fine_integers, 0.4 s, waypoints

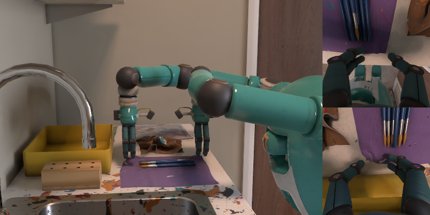R 607 -85 39, 0 1 -100, 2 100 1, 54, tips 0 -36 146, 12 35 147, -12 35 147. L 375 -84 38, 0 0 -100, -4 -100 0, 54, tips 0 36 146, 12 -35 147, -12 -35 147. Base. Camera 637 1159 412, -11 -98 -18, -99 11 -1
60740,-8511,3888,-372,-31404,-79,5358,0,-3596,14567,1152,3480,14655,-1151,3463,14671,37528,-8389,3788,-31399,603,-13,5385,0,3599,14552,1152,-3506,14653,-1151,-3486,14672,0,0,0

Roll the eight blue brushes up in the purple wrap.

60325,-7459,1739,-352,-31401,-76,5332,0,-3577,14581,1152,3492,14648,-1151,3454,14634,37647,-7920,1672,-31398,615,-9,5487,0,3646,14557,1152,-3518,14646,-1151,-3458,14689,-14,22,0
